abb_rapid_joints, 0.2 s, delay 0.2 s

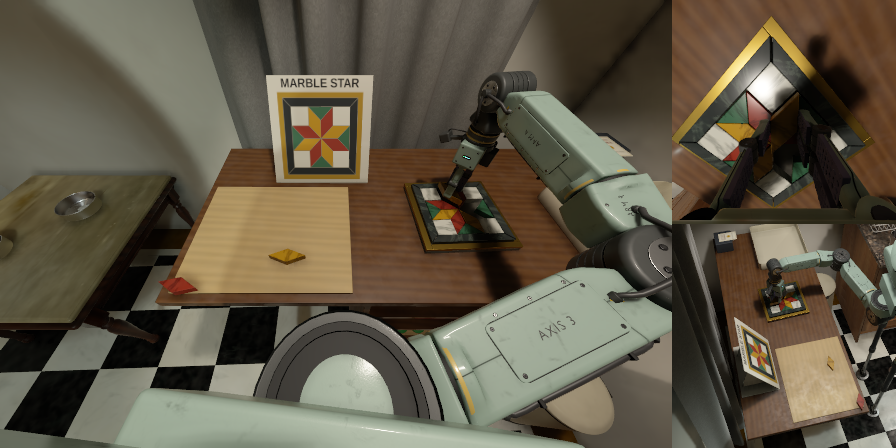R joints 71 100 -84 84 -80 97 -40, 725 -271 873, 0 0 -100, 81 -59 0, 34. Torso joints 581. Base. Camera 231 7 1303, 61 6 -79, 10 -100 0
MoveAbsJ [71.4,100.4,-83.7,84.3,-80.1,97.3,-39.7], vmax, fine, tool0;
g_MoveTo 33.9;
Set_torso [580.7];
Set_base [0.0,0.0,0.0];

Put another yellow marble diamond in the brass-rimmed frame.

MoveAbsJ [71.6,100.1,-83.9,84.6,-80.3,97.0,-39.7], vmax, fine, tool0;
g_MoveTo 0.7;
Set_base [-0.1,0.0,0.0];
